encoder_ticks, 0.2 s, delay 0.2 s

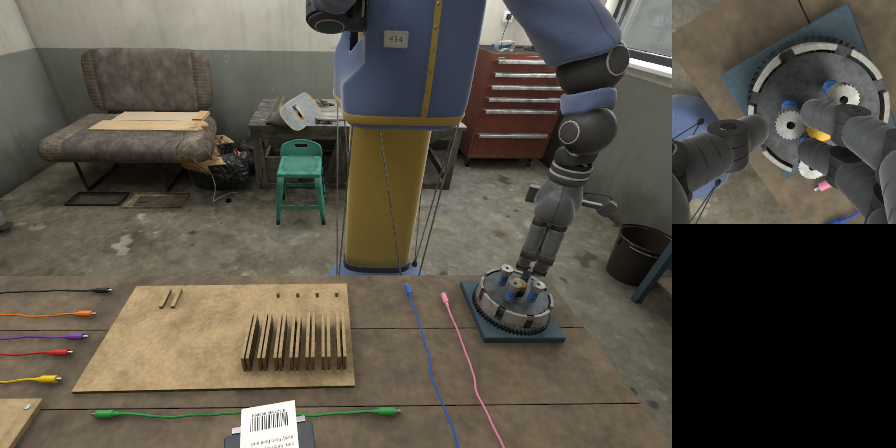R joints 120 -11 -135 98 -36 22 -132, 684 199 131, 1 1 -100, 86 -50 1, 21, tips 0 -23 177, 15 21 178, -15 21 178. Torso joints 733. Base. Camera 1228 -190 579, -82 -1 -57, -2 100 1
3409,1927,509,3163,1635,2296,545,21,0,-23,177,15,21,178,-15,21,178,733,0,0,2048

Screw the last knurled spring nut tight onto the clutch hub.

3399,1928,506,3163,1636,2283,248,22,0,-23,177,15,21,179,-15,21,178,732,0,0,2048
